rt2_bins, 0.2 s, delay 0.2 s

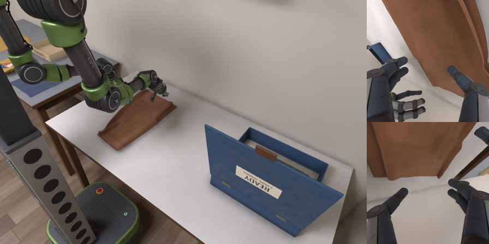R 603 -30 129, 40 58 -71, -48 79 38, 81, tips 0 -50 146, 12 48 147, -12 48 147. L 468 60 101, 8 -66 -75, 44 69 -57, 80, tips 0 49 146, 12 -48 147, -12 -48 147. Base. Camera -228 -872 965, 59 45 -67, 62 -78 2

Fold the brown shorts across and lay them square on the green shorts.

0 118 126 123 111 130 150 91 128 128 128 128 128 128 128 128 128 129 131 126 142 121 107 92 128 128 128 128 128 128 128 128 128 128 128 128
